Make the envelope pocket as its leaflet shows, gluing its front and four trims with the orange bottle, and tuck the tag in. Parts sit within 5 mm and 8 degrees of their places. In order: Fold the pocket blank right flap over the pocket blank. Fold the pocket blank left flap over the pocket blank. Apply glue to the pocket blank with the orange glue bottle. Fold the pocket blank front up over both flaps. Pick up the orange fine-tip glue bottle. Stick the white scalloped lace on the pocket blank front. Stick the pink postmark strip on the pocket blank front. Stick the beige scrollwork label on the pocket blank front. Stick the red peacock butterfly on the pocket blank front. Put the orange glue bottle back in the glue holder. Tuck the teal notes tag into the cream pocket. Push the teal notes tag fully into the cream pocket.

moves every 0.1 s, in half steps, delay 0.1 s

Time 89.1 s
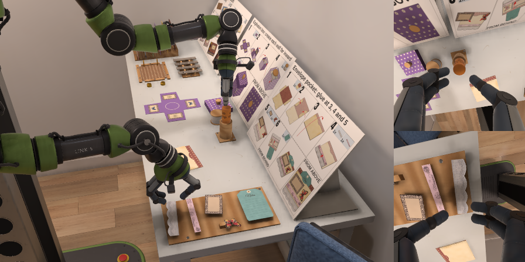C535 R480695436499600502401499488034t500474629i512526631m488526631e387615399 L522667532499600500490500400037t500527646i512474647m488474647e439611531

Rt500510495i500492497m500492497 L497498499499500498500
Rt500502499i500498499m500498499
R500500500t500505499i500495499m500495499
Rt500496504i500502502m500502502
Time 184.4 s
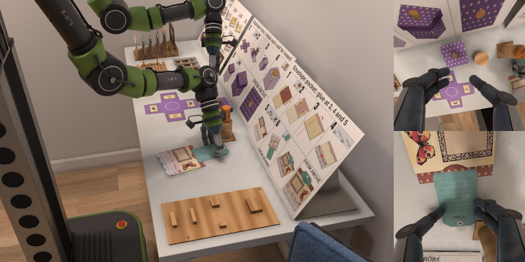C535 R510704512503600503464498593053t500465645i512535647m488535647e437616479 L513667577501600500490500400036t500527645i512474646m488474647e429612576

R501500491t500489501i500510500m500510500
R501500491t500488500i500512500m500512500
R501500491
R501498491t500495500
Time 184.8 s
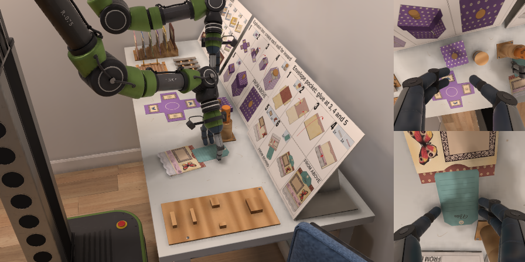C535 R511704511503600503464498593075t500454646i512545647m488546647e437616478 L513667577501600500490500400036t500527645i512474646m488474647e429612576

Rt500498500
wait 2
R497498499
R497496499
R497494499
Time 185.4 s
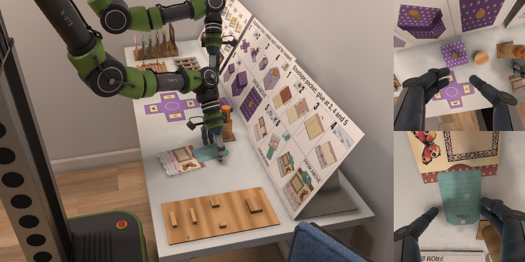C535 R511704510503600504464498593078t500452646i512547647m488547647e437616478 L513667577501600500490500400036t500527645i512474646m488474647e429612576

R498484501
R498472501
R499462503
R496460501
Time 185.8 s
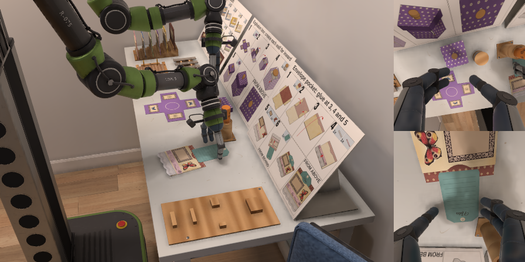C535 R511700510503600504464498593078t500452646i512547647m488547647e436617477 L513667577501600500490500400036t500527645i512474646m488474647e429612576

R496472501
R498486501
hold
hold
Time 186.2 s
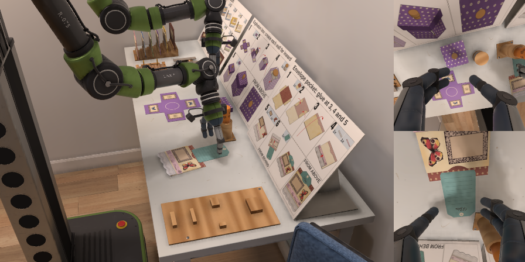C535 R511696511503600504464498593078t500452646i512547647m488547647e435617477 L513667577501600500490500400036t500527645i512474646m488474647e429612576

hold
R503498503501478504500t500504500i500496500m500496500
R507498506503456507500t500512500i500488500m500488500
R510498509504440509500t500512500m500488500
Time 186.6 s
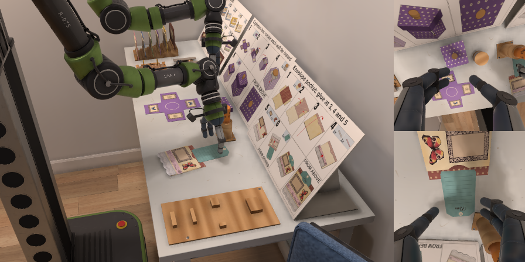C535 R511696511500600504454496589069t500456646i512543647m488543647e435617476 L513667577501600500490500400036t500527645i512474646m488474647e429612576

R510498509506436509500t500512500i500488500m500488500
R511496511506434509500t500512500i500488500m500488500
R513496510506434509500t500503499i500497499m500497499
R513496510506434509500t500503500i500497500m500497500
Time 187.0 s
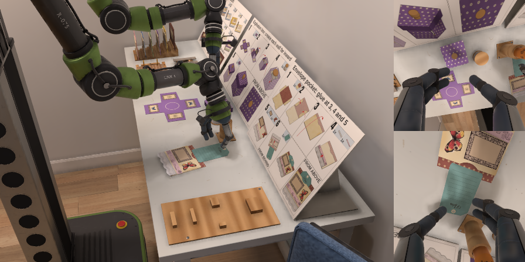C535 R513696513492600506424490564043t500470646i512530647m488530647e434617475 L513667577501600500490500400036t500527645i512474646m488474647e429612576

R513498512506434509500t500502500i500498500m500499500
R512498513506434509500t500505500i500496500m500497500
R511498511506434509500t500501500i500499500m500499500
R511498511506434509500t500503499i500497499m500497499
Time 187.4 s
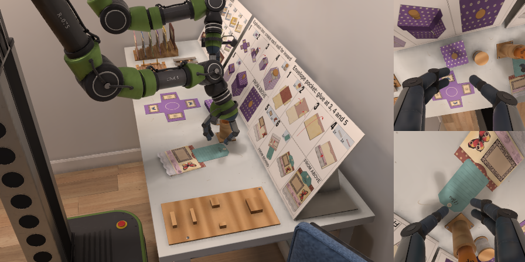C535 R516696516484599504406484529038t500473645i512527647m488528647e436617475 L513667577501600500490500400036t500527645i512474646m488474647e429612576

R511498511504438509500t500501500i500499500m500498500
R507496508502458506500t500503500i500498500m500498500
R503496503t500503500i500498500
R497498499503494501500t500499500i500500501
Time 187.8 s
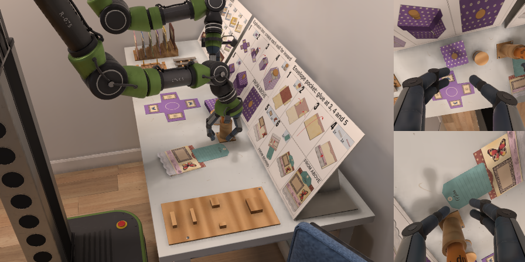C535 R517696517480598500402480501034t500475645i512526646m488526646e438616475 L513667577501600500490500400036t500527645i512474646m488474647e429612576

Ri500501500
Ri500501500
hold
R499502498
R499518496
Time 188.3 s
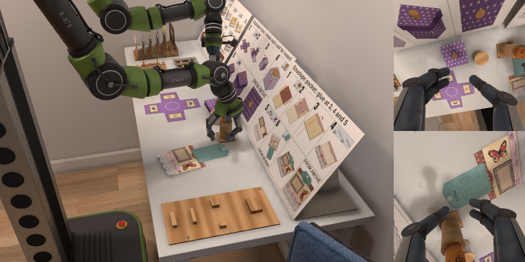C535 R517696517479598501402479500036t500473645i512526647m488526646e438616475 L513667577501600500490500400036t500527645i512474646m488474647e429612576

R500534494498500501500
R497540493
R496534495
R491520495
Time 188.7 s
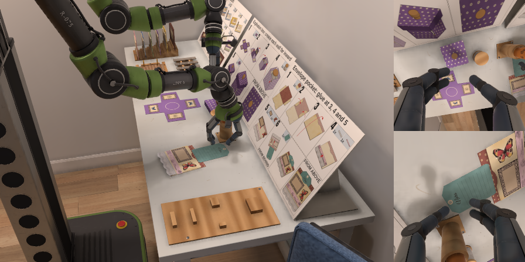C535 R517701516478598500402478500036t500473645i512526647m488526646e440616476 L513667577501600500490500400036t500527645i512474646m488474647e429612576

R487508494
R483502494
R480502493
R480502493500500500500t500499501
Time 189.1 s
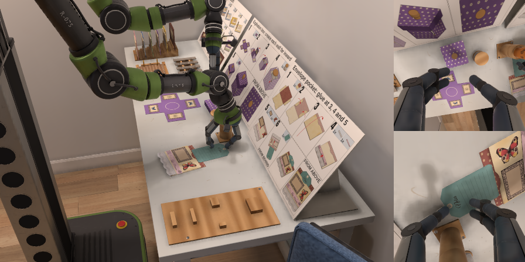C535 R515703515479598500402479500036t500473645i512526647m488526646e438616475 L513667577501600500490500400036t500527645i512474646m488474647e429612576

R479502491
R477502492
R475504491
R475504491
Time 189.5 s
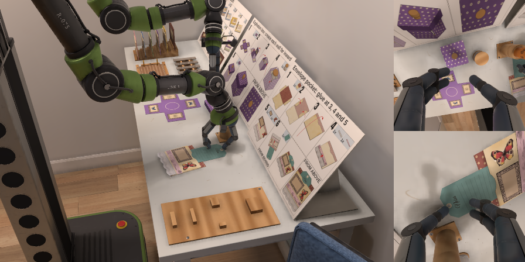C535 R513703514480598500402480500037t500472646i512526647m488526646e435618473 L513667577501600500490500400036t500527645i512474646m488474647e429612576

R475504491
R474504489
R474504489t500501500
R474504489
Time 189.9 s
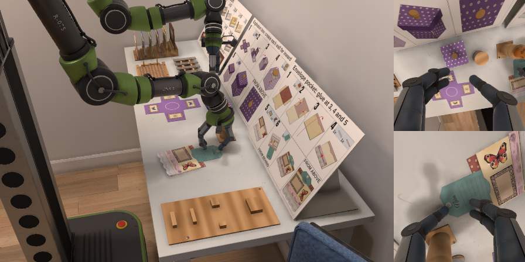C535 R509703513480598500402480500037t500472646i512526647m488526646e431619471 L513667577501600500490500400036t500527645i512474646m488474647e429612576

R473504491
R473502491
R475502491
R474502489
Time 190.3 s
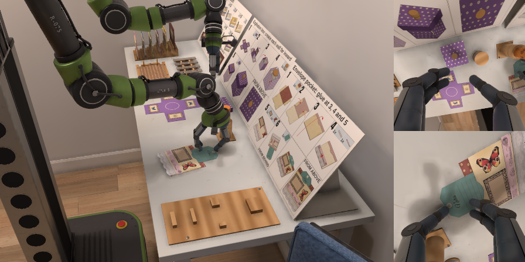C535 R506703512480598500402480500036t500473646i512526647m488526646e428620469 L513667577501600500490500400036t500527645i512474646m488474647e429612576

R475502491
R475502491
R475502491
R477502490
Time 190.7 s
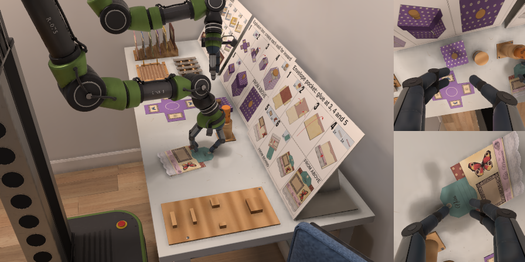C535 R502703511480598500402480500036t500473646i512526647m488526646e424621467 L513667577501600500490500400036t500527645i512474646m488474647e429611576

R477502490
R477502490
R477502490
R479502491
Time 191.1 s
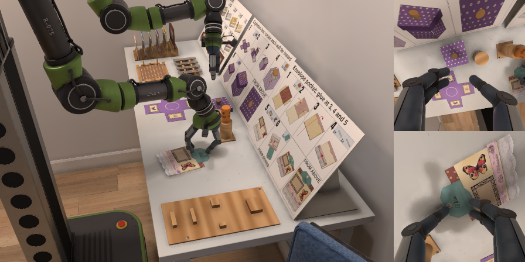C535 R499703509480598500402480500036t500473646i512526647m488526646e421621466 L513667577501600500490500400036t500527645i512474646m488474647e429611576

R480502493
R480502493
R483502494
R487502494
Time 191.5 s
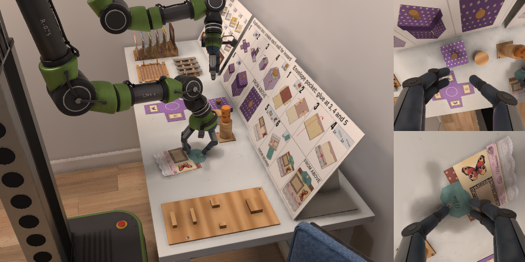C535 R496703508480598500402480500036t500473646i512526647m488526646e419621464 L513667577501600500490500400036t500527645i512474646m488474647e429611576

R492500497t500499500
R500492500
R510480503
R513458506
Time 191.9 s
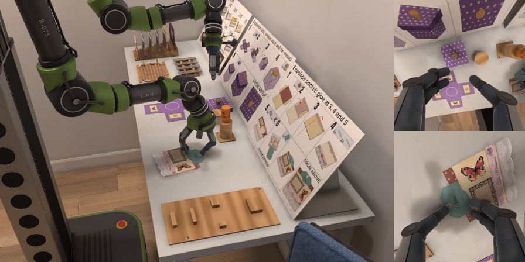C535 R495702508479598500402479500037t500472645i512526647m488526646e419621464 L513667577501600500490500400036t500527645i512474646m488474647e429611576

R510444503
R503452501
Rt500501500
hold
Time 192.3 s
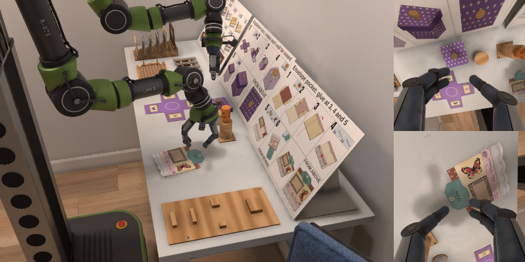C535 R497694508479598500402479500037t500472645i512526647m488526646e418621464 L513667577501600500490500400036t500527645i512474646m488474647e429611576

hold
hold
R497520499500504500500
R497540497
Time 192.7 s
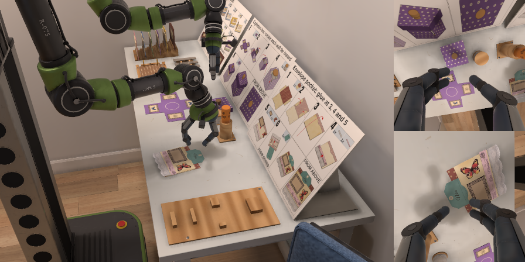C535 R497695508479598500402479501036t500473645i512526647m488526646e419621464 L513667577501600500490500400036t500527645i512474646m488474647e429611576

R494546496500504500500
R495538498
R495526498
R492518497
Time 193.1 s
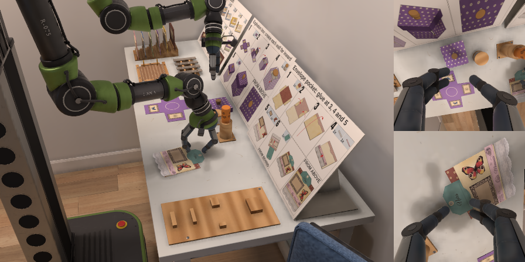C535 R496702508479598500402479502036t500473645i512526647m488526646e420621465 L513667577501600500490500400036t500527645i512474646m488474647e429611576

R488508496
R485504495
R481502495500502500500t500499500
R481502495
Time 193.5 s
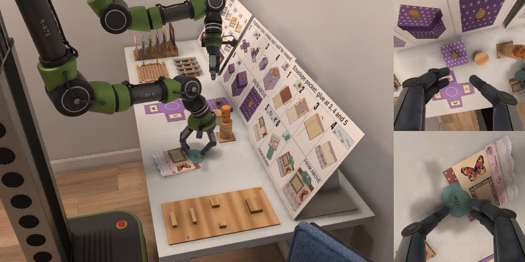C535 R495703508480598501402480503036t500473645i512526647m488526646e418621464 L513667577501600500490500400036t500527645i512474646m488474647e429611576

R479502496
R481502497
R481502497
R483502496
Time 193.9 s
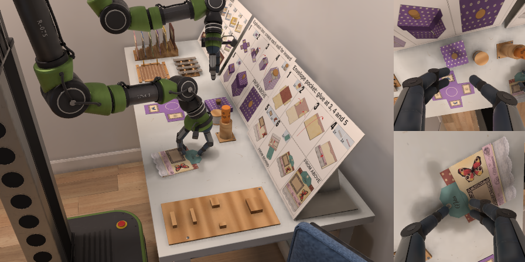C535 R492703507480598501402480503037t500472645i512526647m488526646e416622463 L513667577501600500490500400036t500527645i512474646m488474647e429611576

hold
R492500497
R502492499
R510482503t500501501
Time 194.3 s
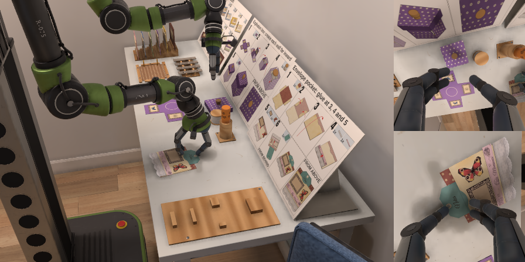C535 R491703507479598501402479503037t500472645i512526647m488526646e415622462 L513667577501600500490500400036t500527645i512474646m488474647e429611576

R513458506
R510442504
R503452501t500500499
R499474498t500500499
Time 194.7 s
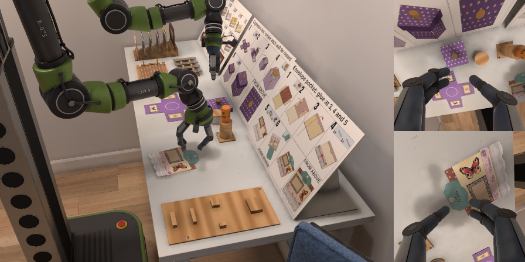C535 R493695508479598501402479503036t500473646i512526647m488526646e415622462 L513667577501600500490500400036t500527645i512474646m488474647e429611576

hold
hold
hold
L465506482501522491500
L432514465501544482500
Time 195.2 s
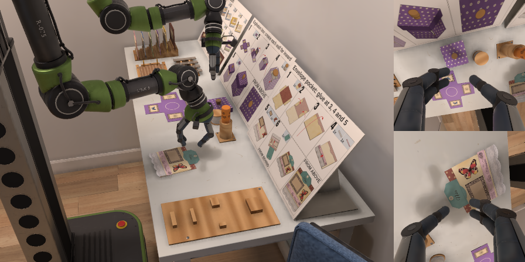C535 R493694508479598501402479503036t500473645i512526647m488526646e415622462 L513667577501600500490500401036t500527645i512474646m488474647e428612576

L409520450503558475500
L410520448504562473500
L416520445503562471500
L422522445503562471500
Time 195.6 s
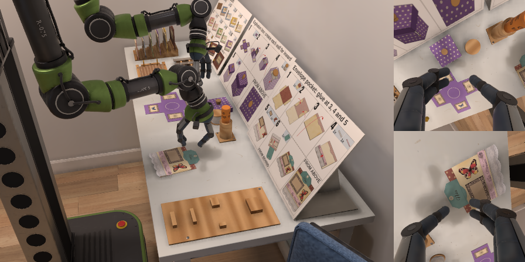C535 R493694508479598501402479503036t500473645i512526647m488526646e415622462 L499670568516599499457506410036t500527645i512474646m488474647e410619571

L428522443504562473500
L434522442505562474500
L438522443506564476500
L442522441504566479500
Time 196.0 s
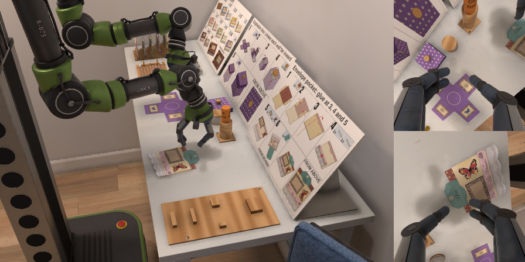C535 R493694508479598501402479503036t500473645i512526647m488526646e415622462 L487674558531595493429518432036t500527645i512474646m488474647e394622567

L444522441504566479500
L448522441504564477500
L450522440503564475500
L452522439503564475500
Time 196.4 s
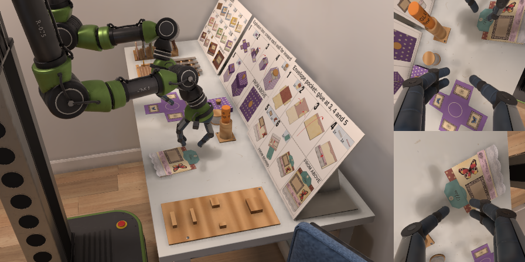C535 R493694508479598501402479503036t500473645i512526647m488526646e415622462 L478678547539590481412531465036t500527645i512474646m488474647e384622567

L454522439502564473500
L454522439502562473500
L456522438503562475500
L460522436503564475500
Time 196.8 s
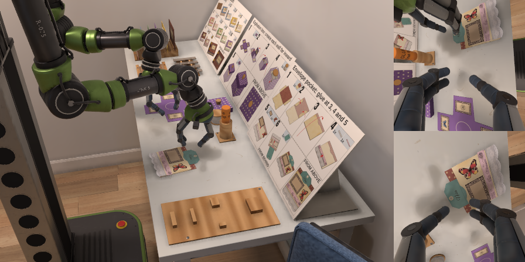C535 R493694508479598501402479503036t500473645i512526647m488526646e416622462 L470682536543584467411546501036t500527645i512474646m488474647e376621569

L466522436503564475500
L468522435502564473500
L473522433502564473500
L476522434502564473500
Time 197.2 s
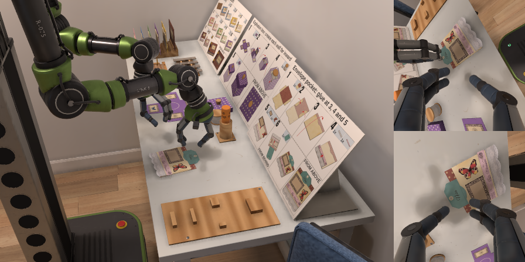C535 R493694508479598501402479503036t500473645i512526647m488526646e416622462 L465686524540578452426558534036t500527645i512474646m488474647e374621572

L483520431503564475500
L487520430503562475500
L494520427503562475500
L500520431503560475500
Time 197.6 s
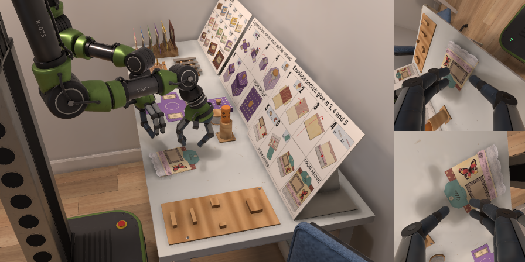C535 R493694508479598501402479503036t500473645i512526647m488526646e416622462 L462690512531574440455567559036t500527645i512474646m488474647e377621572

L500514451501542482500
hold
hold
hold
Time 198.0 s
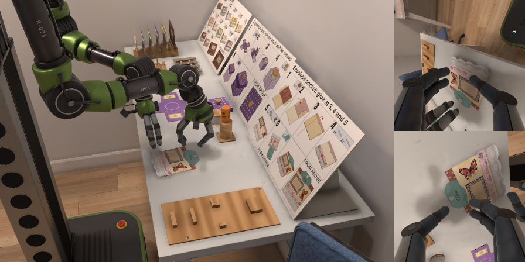C535 R493694507479598501402479503036t500473645i512526647m488526646e416622462 L462692504523572435476569568036t500527645i512474646m488474647e381622571

hold
R495506504 L500520500500500500500
R492514507 L501538502
R491520510500502500500 L501546502
